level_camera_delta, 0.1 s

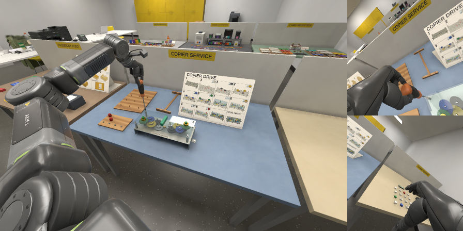R 566 368 -18, 24 91 35, 51 -42 75, 96, tips 15 -12 123, 21 106 124, 4 106 125, -13 107 122, -28 104 102. L -189 303 652, -1 100 -1, -21 -1 -98, 12, tips 17 -26 124, 16 -61 125, 7 -45 62, -11 -43 56, -22 -42 51. Base. Head 37 38. Camera 591, -2 64 77, 100 2 0

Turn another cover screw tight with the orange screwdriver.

R500500500t500500500r500500500 L500501501501520499488t499490498i502509497m500500500r500500500l500500500 B500500500
